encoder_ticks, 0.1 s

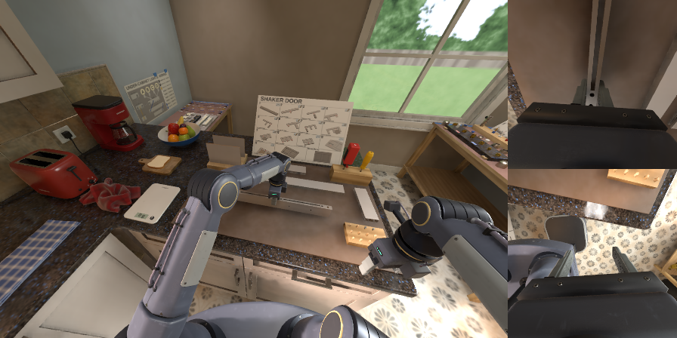R joints 32 -30 8 127 -15 74 -22, 201 -331 1127, 0 0 -100, 1 -100 0, 75. L joints -34 68 -1 53 -17 71 116, 544 -117 978, 0 0 -100, 97 -26 0, 19. Torso joints 576. Base. Head -2 41. Camera 56 -5 1598, 75 -3 -66, -4 -100 0
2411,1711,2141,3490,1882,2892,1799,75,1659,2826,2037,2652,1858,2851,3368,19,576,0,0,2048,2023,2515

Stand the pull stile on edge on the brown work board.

2411,1711,2141,3490,1882,2892,1799,75,1663,2835,2036,2656,1858,2837,3367,0,576,0,0,2048,2023,2515
